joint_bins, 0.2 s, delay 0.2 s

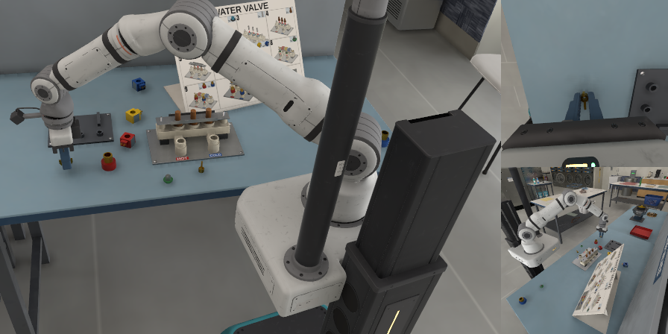R joints -55 55 72 0 52 -33, 443 548 32, 0 1 -100, 100 -5 0, 14. Torso joints 526. Base. Camera -607 564 893, 68 -34 -65, -38 -92 9

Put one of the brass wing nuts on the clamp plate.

141 108 155 126 120 87 0 128 128 128 128
